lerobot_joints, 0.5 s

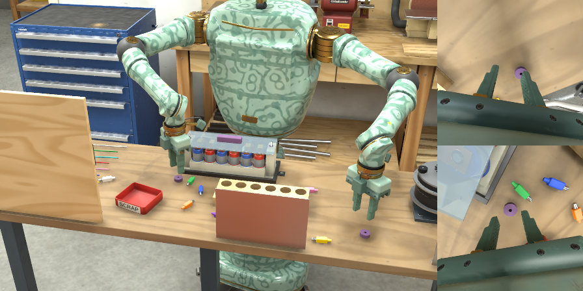R joints 97 22 -109 86 -113 85 -108, 508 -100 57, 0 0 -100, 54 84 0, 40. L joints 88 61 -93 71 118 -94 7, 518 480 63, -1 -1 -100, 52 86 -1, 40. Torso joints 341. Base. Camera 1737 624 917, -79 -37 -49, -42 91 -1
{"right_j1.pos": 97.4, "right_j2.pos": 22.1, "right_j3.pos": -108.6, "right_j4.pos": 86.5, "right_j5.pos": -112.6, "right_j6.pos": 85.1, "right_j7.pos": -107.9, "right_grip.pos": 36, "left_j1.pos": 87.8, "left_j2.pos": 61.1, "left_j3.pos": -93.3, "left_j4.pos": 70.8, "left_j5.pos": 118.2, "left_j6.pos": -94.0, "left_j7.pos": 6.8, "left_grip.pos": 36, "t1.pos": 341.0, "forward.pos": 0.0, "left.pos": 0.0, "turn_left.pos": 0.0}

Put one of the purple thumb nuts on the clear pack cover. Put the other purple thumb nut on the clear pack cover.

{"right_j1.pos": 97.1, "right_j2.pos": 22.1, "right_j3.pos": -108.7, "right_j4.pos": 86.5, "right_j5.pos": -113.0, "right_j6.pos": 84.7, "right_j7.pos": -107.4, "right_grip.pos": 36, "left_j1.pos": 86.9, "left_j2.pos": 57.6, "left_j3.pos": -93.4, "left_j4.pos": 62.4, "left_j5.pos": 118.4, "left_j6.pos": -92.2, "left_j7.pos": 14.7, "left_grip.pos": 36, "t1.pos": 341.1, "forward.pos": 0.0, "left.pos": 0.2, "turn_left.pos": 0.0}
